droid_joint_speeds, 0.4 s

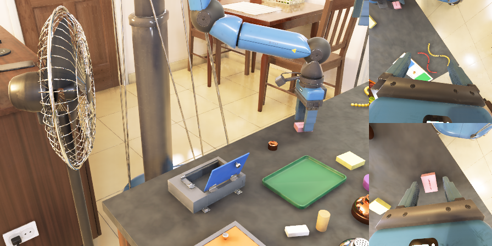R joints 3 2 80 0 -82 -20, 434 -233 27, -1 0 -100, -30 95 0, 61. L joints -27 37 77 0 -114 27, 574 -35 301, 0 0 -100, 0 100 0, 94. Torso joints 831. Base. Camera 300 -1257 571, -20 85 -49, 98 22 -2

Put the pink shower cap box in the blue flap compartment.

[0.00, 0.02, -0.12, 0.00, 0.12, -0.02, 0.72, 0.00, 0.00, 0.00, 0.00, 0.00, 0.00, 0.00, 0.000, 0.000, 0.000, 0.000]
